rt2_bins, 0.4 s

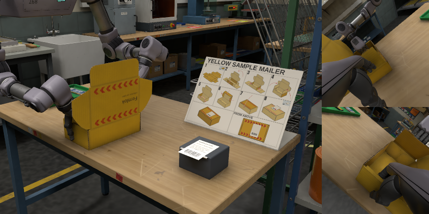R 303 -90 823, -1 -15 -99, -6 99 -15, 4, tips 15 37 124, 21 56 125, 5 54 124, -11 52 121, -29 52 109. L 325 211 912, 0 10 -100, 9 99 10, 96, tips 15 12 123, 26 -105 124, 5 -104 126, -16 -107 121, -40 -102 103. Base. Camera 1269 -757 1342, -60 73 -33, 77 64 0

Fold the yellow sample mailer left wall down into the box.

0 128 128 128 128 128 128 255 128 128 128 128 128 128 128 128 128 128 128 128 128 128 128 126 98 143 128 128 130 14 128 118 130 128 133 130 128 131 128 128 132 128 129 131 130 128 128 128
